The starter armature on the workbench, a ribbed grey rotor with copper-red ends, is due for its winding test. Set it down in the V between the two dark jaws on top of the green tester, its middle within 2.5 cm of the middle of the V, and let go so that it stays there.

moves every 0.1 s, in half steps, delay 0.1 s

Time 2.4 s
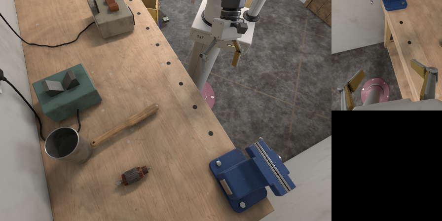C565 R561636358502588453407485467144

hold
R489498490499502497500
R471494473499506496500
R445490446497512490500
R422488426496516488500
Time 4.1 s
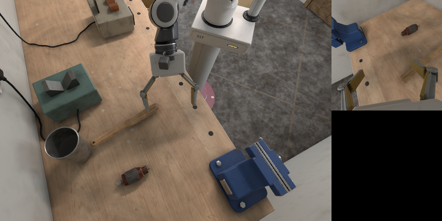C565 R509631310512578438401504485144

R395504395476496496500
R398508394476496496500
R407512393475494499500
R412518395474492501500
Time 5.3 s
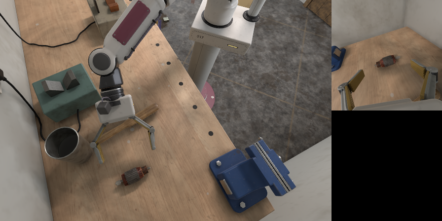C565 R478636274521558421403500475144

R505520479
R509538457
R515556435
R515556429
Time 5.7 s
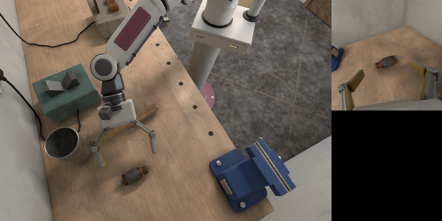C565 R479640270521558421403500475144

R515550435
R512538449
R507524469
hold
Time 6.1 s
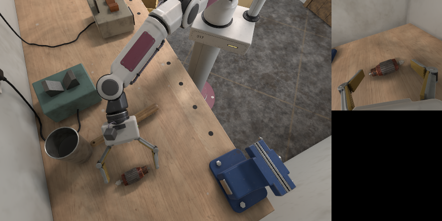C565 R481647260521558421403500474144

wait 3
R500500500500500500460
R500500500500500500460
R500500500500500500460
hold
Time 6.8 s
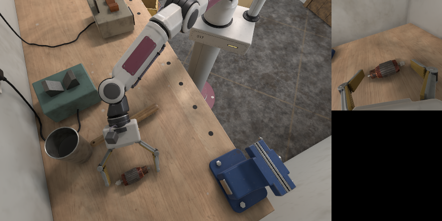C565 R482648259521557421403500475144

hold
R500500500500500500460
R500500500500500500460
R500500500500500500490
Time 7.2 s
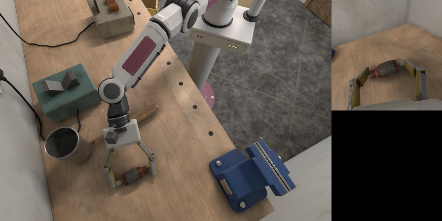C565 R482648259521557421403500475114

R500500500500500500490
R500500500500500500490
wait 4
R502480505
R502460511501504498500
R498436523499508496500
R492426533498516495500
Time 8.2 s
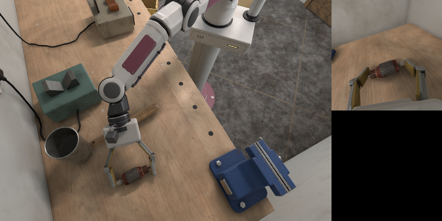C565 R482646260521557421403500475114

R489422543498520493500
R484424550496526494500
R479428558495532496500
R472434567494538498500
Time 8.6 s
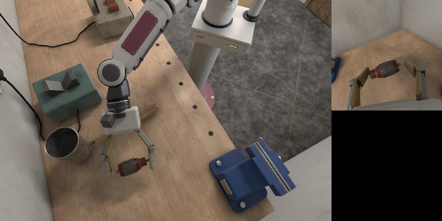C565 R480635265514555418401503485114

R463440574497542501500
R457444578499546502500
R452448583501548504500
R447454583502548507500
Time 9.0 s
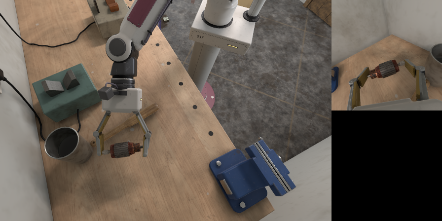C565 R475625276496553415400503507114

R442460586506548508500
R440464585507548509500
R438468586509548510500
R436472584510548508500
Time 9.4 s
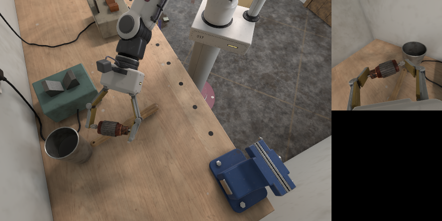C565 R466618290472554420406499533114

R433478580513546507500
R435480575511544504500
R442484562512536502500
R448486550508532501500
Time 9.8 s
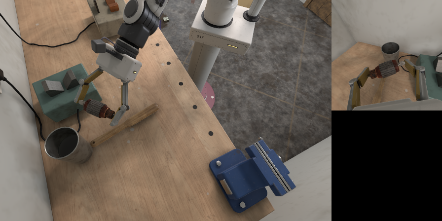C565 R456614303451557434417493556114

R455490543509526499500
R452492545510528497500
R438492554510532495500
R424492564512540491500
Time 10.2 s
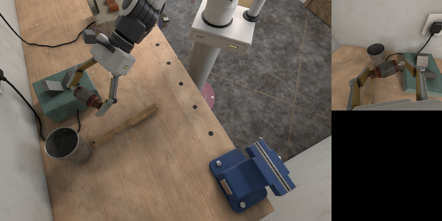C565 R448613311441560446428490568114

R411494570511544487500
R407498571509544482500
R399504568506542477500
R401506563504538476500
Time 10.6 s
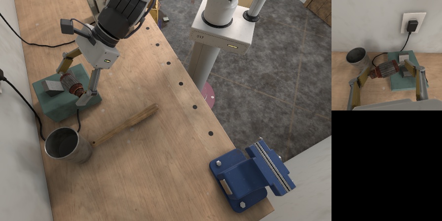C565 R435612321435567464444490582114

R414508550502532477500
R434506536498522482500
hold
R482500509
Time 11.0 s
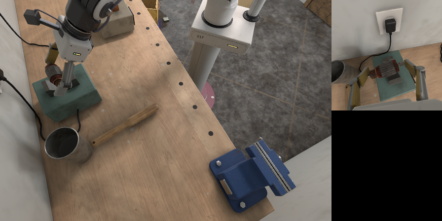C565 R420613330439576478460494591114

R495498502500502500500
hold
hold
R501518503
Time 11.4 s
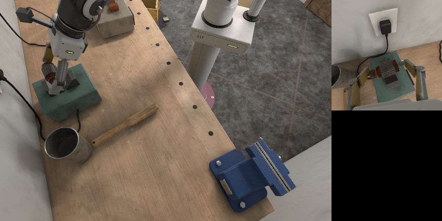C565 R418614331439577478462496592114

R502538505
R502554507
R501554504
R501544503500502500500
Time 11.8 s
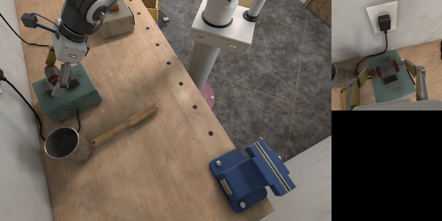C565 R418618332439576479462496592114

R500532500
hold
R500506500
hold
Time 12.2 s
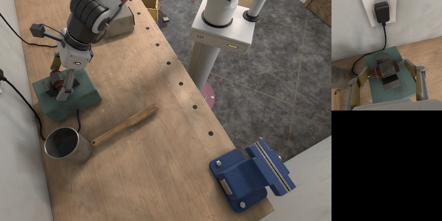C565 R418625332439576479463496593114

hold
R500502500500500500530
hold
hold
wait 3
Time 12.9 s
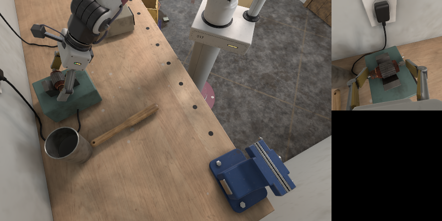C565 R418625332439576479463495593129

hold
hold
R509488503
R524468509
R541438515
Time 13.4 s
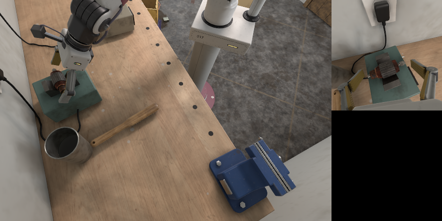C565 R418625332439576479463495593144

R557412520
R560398521
R555398518
R542420513
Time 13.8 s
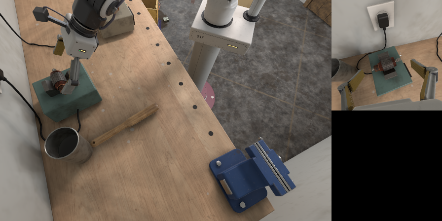C565 R425613335439576479463496593144

R524450509
hold
hold
R500498500
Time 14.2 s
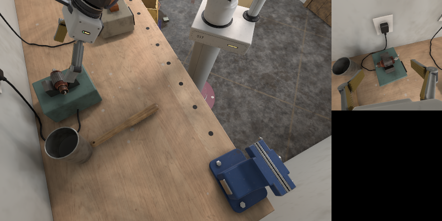C565 R431603337439576479463496593144

hold
hold
hold
hold
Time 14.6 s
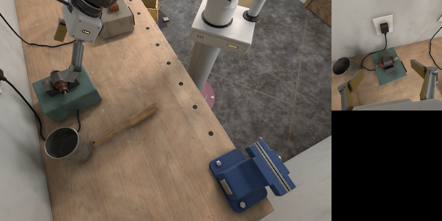C565 R431602337439576479463495593144

hold
hold
hold
hold
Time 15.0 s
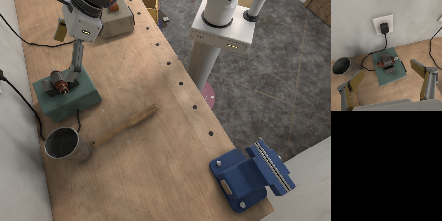C565 R431602337439576479463495593144

hold
hold
hold
hold
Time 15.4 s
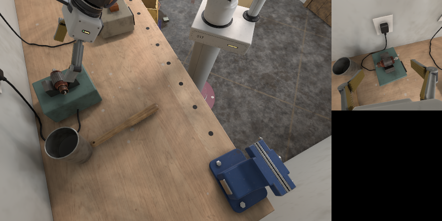C565 R431602337439576479463495593144

done
